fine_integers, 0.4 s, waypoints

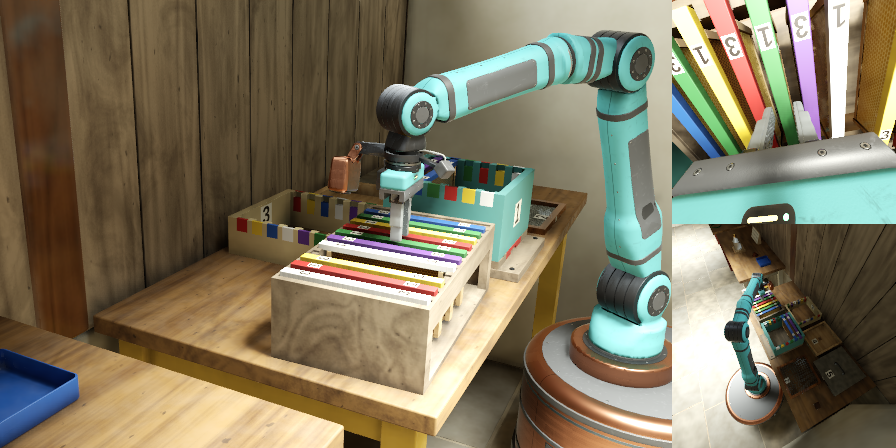R 653 440 171, 0 0 -100, 33 95 0, 27. Camera 673 1708 609, 7 -94 -32, -100 -9 3
65338,44038,17123,-5191,-30967,-30,2738

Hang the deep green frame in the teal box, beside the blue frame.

65395,44021,15431,-5198,-30977,-41,2738
